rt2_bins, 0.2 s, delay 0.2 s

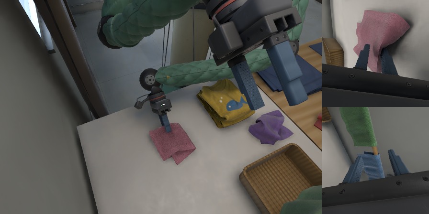R 875 23 517, 73 47 -50, 43 25 87, 56. L 690 -114 38, 66 39 -65, -56 -33 -76, 25. Base. Camera 1041 -117 716, -56 -4 -83, -10 99 2

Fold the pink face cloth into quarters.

0 128 128 128 128 128 128 125 120 123 133 128 128 128 196 128 128 128
